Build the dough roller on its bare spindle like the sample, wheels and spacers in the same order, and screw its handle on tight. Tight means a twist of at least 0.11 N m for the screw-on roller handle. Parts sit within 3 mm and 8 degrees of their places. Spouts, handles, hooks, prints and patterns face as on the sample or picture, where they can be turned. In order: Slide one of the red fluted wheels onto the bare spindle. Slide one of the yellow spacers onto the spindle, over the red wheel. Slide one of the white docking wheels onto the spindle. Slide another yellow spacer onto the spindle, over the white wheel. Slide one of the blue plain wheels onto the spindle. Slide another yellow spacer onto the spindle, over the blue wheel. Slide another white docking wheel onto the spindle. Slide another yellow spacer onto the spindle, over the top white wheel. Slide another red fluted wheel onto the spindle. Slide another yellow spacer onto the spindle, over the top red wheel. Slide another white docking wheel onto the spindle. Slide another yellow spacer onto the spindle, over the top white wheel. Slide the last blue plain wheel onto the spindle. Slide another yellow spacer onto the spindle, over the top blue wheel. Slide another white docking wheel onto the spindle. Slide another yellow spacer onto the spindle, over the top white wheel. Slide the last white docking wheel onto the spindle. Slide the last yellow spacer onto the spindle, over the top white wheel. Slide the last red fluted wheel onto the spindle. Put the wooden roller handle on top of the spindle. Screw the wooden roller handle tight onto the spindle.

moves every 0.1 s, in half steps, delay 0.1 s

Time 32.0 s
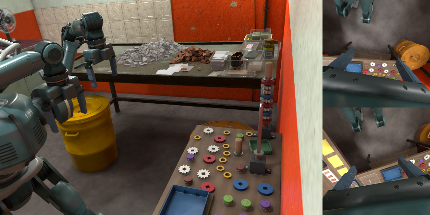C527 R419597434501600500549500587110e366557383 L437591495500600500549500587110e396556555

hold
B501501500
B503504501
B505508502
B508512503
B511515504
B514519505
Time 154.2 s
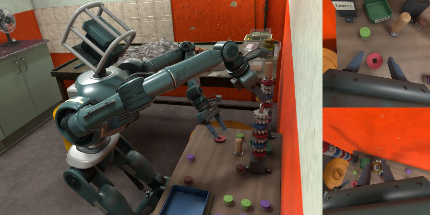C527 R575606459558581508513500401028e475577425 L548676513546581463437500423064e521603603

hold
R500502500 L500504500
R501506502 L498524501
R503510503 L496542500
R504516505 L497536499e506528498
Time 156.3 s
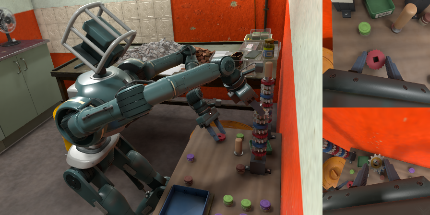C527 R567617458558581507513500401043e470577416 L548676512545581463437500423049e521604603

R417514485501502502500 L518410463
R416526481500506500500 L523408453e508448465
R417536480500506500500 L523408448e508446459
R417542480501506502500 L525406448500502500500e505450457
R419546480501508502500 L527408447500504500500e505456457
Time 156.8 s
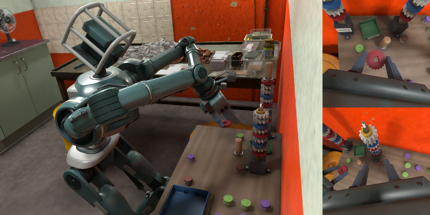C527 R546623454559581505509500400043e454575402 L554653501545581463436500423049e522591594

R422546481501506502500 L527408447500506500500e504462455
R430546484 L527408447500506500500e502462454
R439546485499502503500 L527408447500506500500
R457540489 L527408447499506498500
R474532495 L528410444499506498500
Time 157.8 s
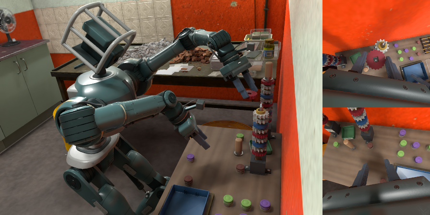C527 R525639449558581502505500400043e443579393 L572609465540581458428500430049e524578557

L525500458
L514502480
L506500493
R500500500
hold
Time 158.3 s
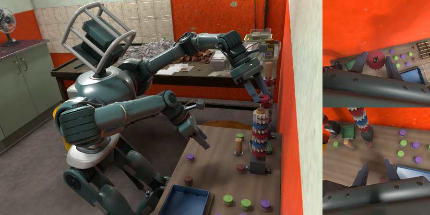C527 R525639449558581502505500400043e443579393 L576609459541581457428500431049e523579550

L500502500
L499506498
L498510494
L499518496
L499524498
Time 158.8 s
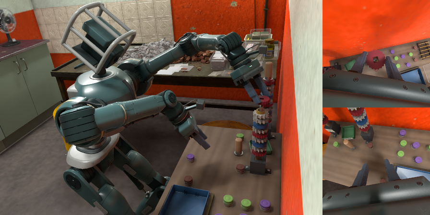C527 R525639449558581502505500400043e443579393 L575611458541581457428500431049e524580550

L503530501
L502532499
L500526500
L498516501501500502513
L501506502
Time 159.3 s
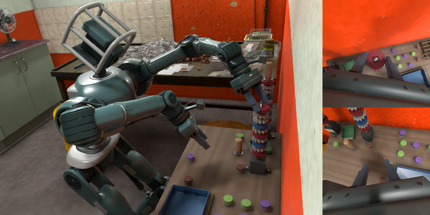C527 R525639449558581502505500400043e443579393 L575618458541581458428500431049e525583551

hold
hold
hold
hold
L485496516
L467496536502500499500e496478546
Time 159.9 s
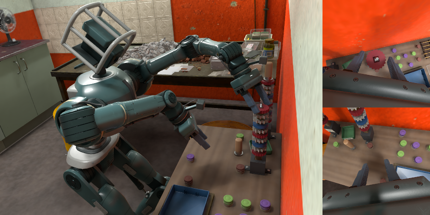C527 R525639449558581503505500400043e443579393 L574618460540581458428500431062e525582553

L453506557505500502500
L447526568510498509481
L453554572515496516500
L461576571518496519500
L466590567524496523500
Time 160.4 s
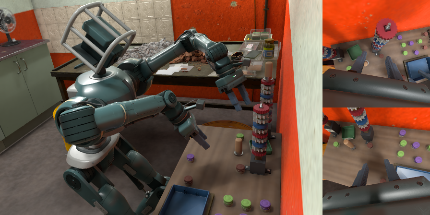C527 R525639449558581503505500400043e443579393 L561628477533588467430500429043e525581568

L471592563525496525500
L471594563525496525500e508524514
L471592563525496525500
L470592561522496524500
L474592559519496523500
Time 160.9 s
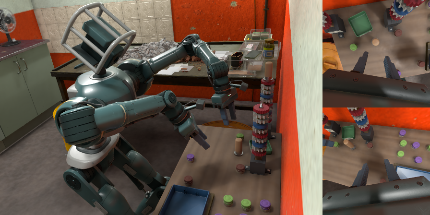C527 R525639449558581503505500400043e443579393 L553654495512599489432500426043e528589573

L476586554518496519500
L479578547515496516500
L484562532508498510500
L492546518504500505500
L498522507
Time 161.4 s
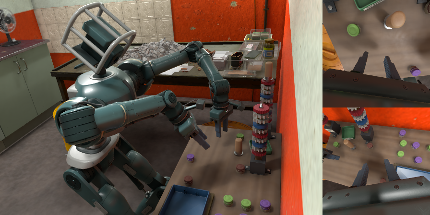C527 R525639449558581502505500400043e443579393 L548673505500600500434500425043e530597576

hold
L500500500
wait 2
R500492500e498490501 L500492500e499484496
R500478500e498476501 L500478500e499472496
R500464500e497466499 L499464498e499464498
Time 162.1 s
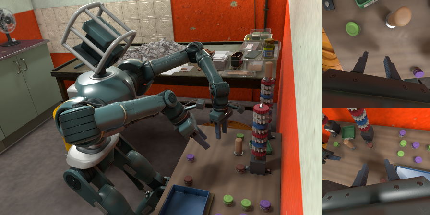C527 R525637449558581503505500400043e443576393 L548673506500600500434500425043e530594575

R500454500e497460499 L500454500e500460500
R500452500e497458499 L500450500e500458500
R500456500e497458499 L500456500e500458500
R500462500e500460500 L500462500e500460500
R500462500e500460500 L500462500e501462497
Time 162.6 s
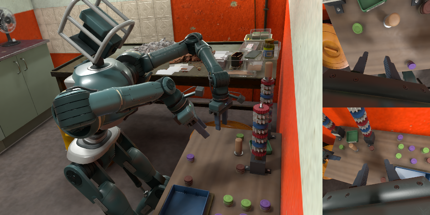C527 R525625449558581503505500400043e443565393 L548660506500600500434500425043e529583576

R500462500e500460500 L500462500e502462499
R500462500e499460498 L500462500e500462500
R500462500e499460498 L500460500e500460500
R500460500e499460498 L500460500e500458500
R500460500e500460500 L500462500e499460498
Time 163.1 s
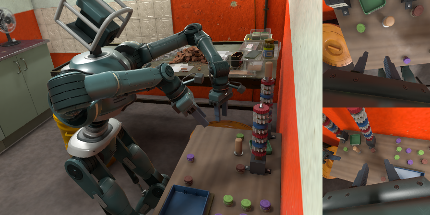C527 R525614449558581503505500400043e443554393 L548649506500600500434500425043e529572576

R500468500e502464499 L500468500e501464497
R500484500e502474499 L500482500e501476497
Re502488499
hold
hold
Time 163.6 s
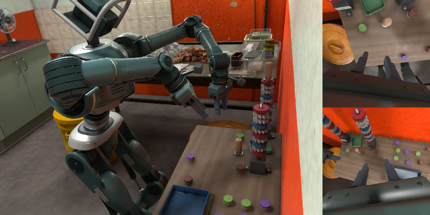C527 R525609449558581502505500400043e443548393 L548644506500600500434500425043e530566575

hold
hold
B504498500
B514491500
B527483500
R504502494 B537477500
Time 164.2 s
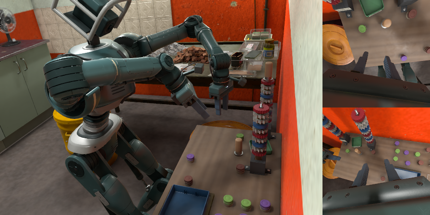C527 R528608446558581502505499400043e447548388 L550644503500600499434500425043e534566570

B539476500
B532480500
B519488500
hold
hold
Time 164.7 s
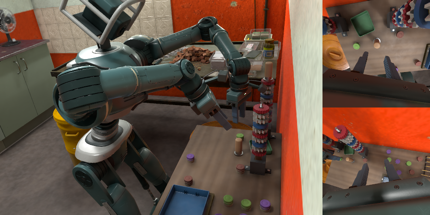C527 R540609429558581503505500400043e457548374 L562644487500600500434500425043e544566557

hold
hold
hold
hold
hold
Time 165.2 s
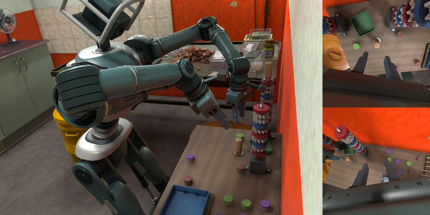C527 R539609430558581502505500400043e457548375 L561644488500600500434500425043e543566557

L502520499
L501544497
L503564497
L505572496
L504562499
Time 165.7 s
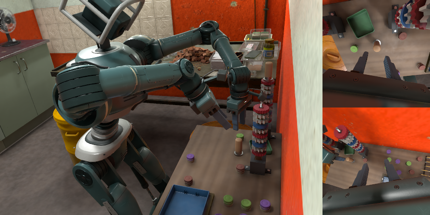C527 R539609430558581502505500400043e457548375 L562657487500600500434500425043e545573554

L502544499
L499522498
hold
hold
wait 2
L496516500
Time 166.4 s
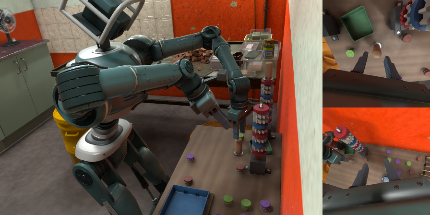C527 R539609430558581502505500400043e457548375 L562663487500600500434500425043e546576553

L494534500
L496550500
L500558500500498500500
L500548500
L499530498
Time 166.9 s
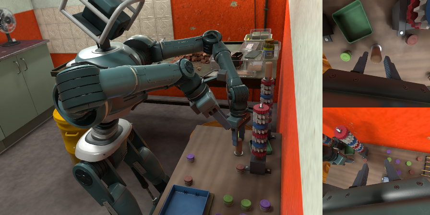C527 R539609430558581502505500400043e457548375 L561674487500600500434500424043e546583551

L500512500
L500504500
hold
L500500500500500500479
hold
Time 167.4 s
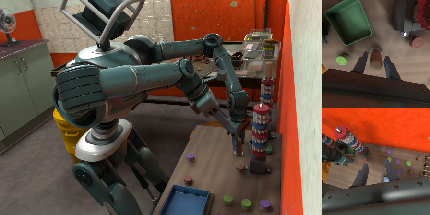C527 R539609430558581502505500400043e457548375 L561677487500600500434500424042e546584550

hold
hold
hold
hold
L500500500500500500494
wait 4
L500482500e500486500
L498462501500502500500e498470507
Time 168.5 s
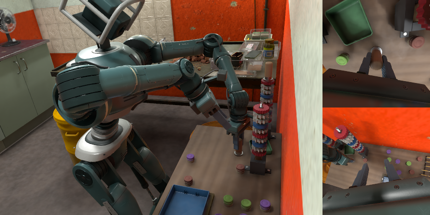C527 R539609430558581502505500400043e457548375 L561676487500600500434500424027e546583550

L494440507500506500500
L486424514500512500500
L477414519500518500500
L469410525502524499500
L474408521502528499500
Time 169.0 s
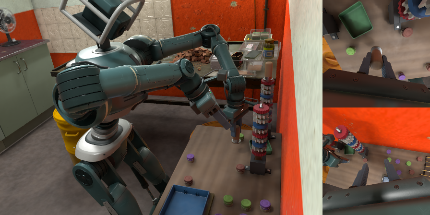C527 R539609430558581502505500400043e457548375 L557657490501600500427500432027e544571559

L483404513501530502500
L499404496501530502500e486456509
L513406482500532500500
L522406472502534499500
L526410468502532499500
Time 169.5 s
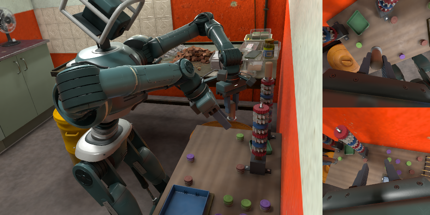C527 R539609430558581502505500400043e457548375 L556631490500600500410500456027e541560561

L529412463500532500500
L531412463500530500500
L534416459500528500500
L535424452500526500500
L539442444500522500500
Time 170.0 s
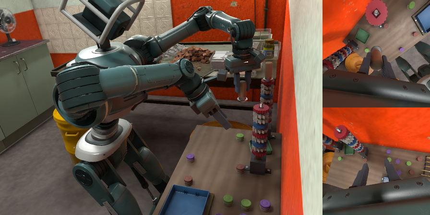C527 R539609430558581502505500400043e457548375 L565607479500600500401500484027e540554548

L542460441500518500500
L535482450500510500500
L524496463
L512502480
L504502494499500498500
